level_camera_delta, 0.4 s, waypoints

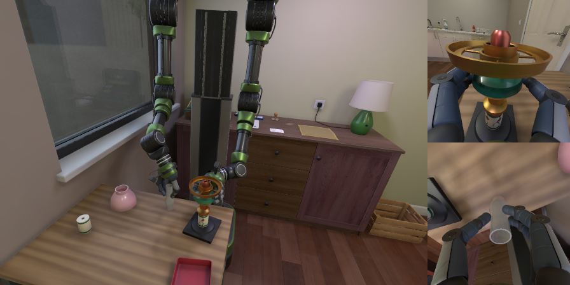R -159 575 731, 0 100 5, -83 -3 55, 23, tips 0 -22 144, 12 14 146, -12 22 147. L -5 500 632, -33 0 -94, -94 0 33, 67, tips 0 43 145, 12 -38 147, -12 -44 147. Base. Camera 1420, 2 41 91, 100 -6 0

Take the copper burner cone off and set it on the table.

R500501500500500500513t500494501i500511501m500503500 L502501500500500500485t500458487i500528493m500536492 B500500500
